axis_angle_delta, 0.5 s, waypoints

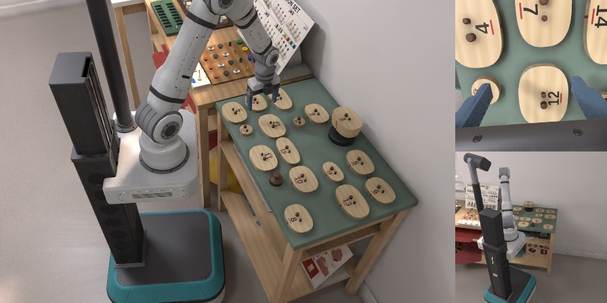R 422 256 89, 1 0 -100, 93 35 1, 95. Base. Camera 182 -898 1156, 6 65 -76, 100 -8 1

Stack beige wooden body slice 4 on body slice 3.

position: -10.0 3.7 -3.3; rotation: 0.25 0.78 0.57 0.8
base: 0.0 0.0 0.0
